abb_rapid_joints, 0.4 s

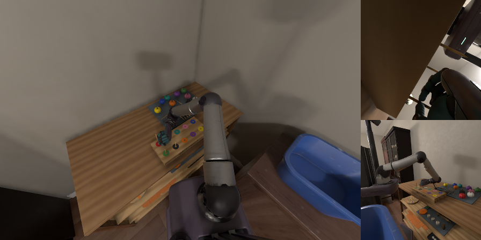R joints 8 73 31 73 18 97 139, 419 235 72, -36 89 -29, -92 -39 -4, 0, tips 18 36 106, 19 55 107, 7 45 64, -10 42 58, -21 41 52. Torso joints 638. Base. Head -8 50. Camera 19 143 759, 63 -9 -77, -14 -99 0
MoveAbsJ [8.1,72.9,31.0,73.3,18.4,96.5,138.9], vmax, fine, tool0;
g_MoveTo 0.0;
Set_thumb [18.0,35.7,106.4];
Set_index [19.0,54.5,107.5];
Set_middle [6.6,44.8,64.2];
Set_ring [-10.2,41.7,57.7];
Set_little [-21.5,41.1,52.4];
Set_torso [638.4];
Set_base [0.0,0.0,0.0];
Set_head [-8.1,50.2];

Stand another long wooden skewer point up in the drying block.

g_MoveTo 7.2;
Set_thumb [18.1,31.2,107.0];
Set_index [18.0,62.7,107.5];
Set_middle [6.6,44.5,71.4];
Set_ring [-10.2,40.6,64.0];
Set_little [-21.6,39.6,57.7];
Set_base [-0.1,0.0,0.0];
